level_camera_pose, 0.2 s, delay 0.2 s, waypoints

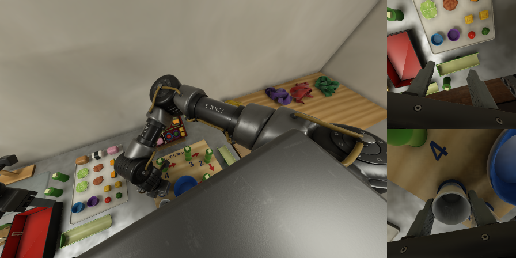R -151 650 112, 0 100 0, 97 0 -24, 53. L -475 456 42, 0 100 0, 99 0 -10, 54. Base. Camera 711, 0 82 57, 100 0 0
R462663278500600500597500476053 L381614261500600500599500490054 B500500500

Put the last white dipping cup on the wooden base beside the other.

R462663278500600500597500476072 L381614261500600500599500489053
